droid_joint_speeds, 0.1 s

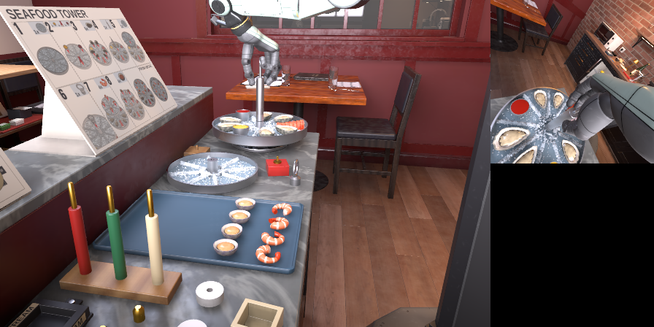R joints 59 53 40 -33 -112 116, 305 -606 210, 0 0 -100, -100 5 0, 32, tips 20 31 148, 31 81 150, 8 82 150, -13 48 76. Torso joints 782. Base. Camera 959 430 404, -47 -81 -36, -86 50 0

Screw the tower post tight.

[-0.05, -0.43, 0.85, -0.26, 0.11, -0.95, 0.72, 0.000, 0.000, 0.000, 0.000, 0.000, 0.000, 0.000, 0.000, 0.000, 0.000, 0.000, 0.000, 0.001, 0.000, 0.000, 0.00]
